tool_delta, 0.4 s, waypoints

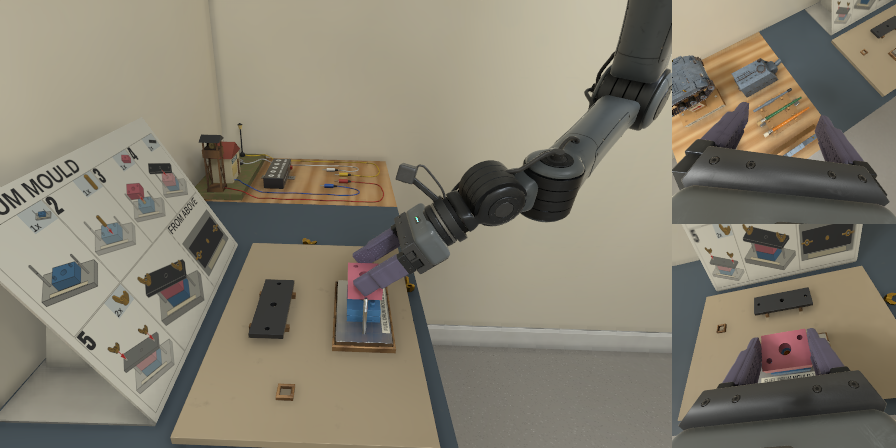R 49 335 512, -78 62 2, 2 0 100, 63. L 35 184 -82, -56 74 37, 66 14 74, 94. Base. Camera 432, 1 45 89, 100 -2 0

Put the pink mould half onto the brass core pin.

R493500506500500500490 L500500500
